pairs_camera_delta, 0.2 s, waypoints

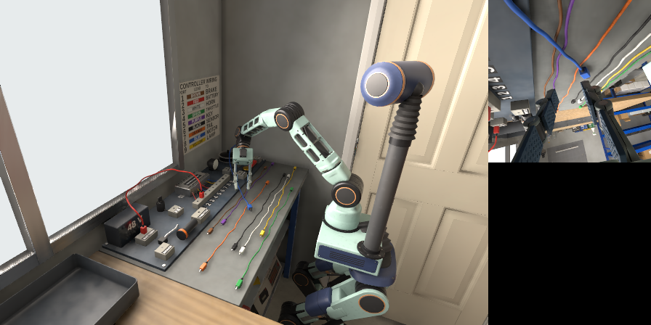R -8 106 1258, -1 89 -45, 100 3 2, 40. Base. Camera 678, 3 -91 -40

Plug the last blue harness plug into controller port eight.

position x=+19 y=+10 z=-27 rotation rx=+0.7 ry=-9.4 rz=-3.8 | base forward=-1 left=+0 turn_left=+0.0
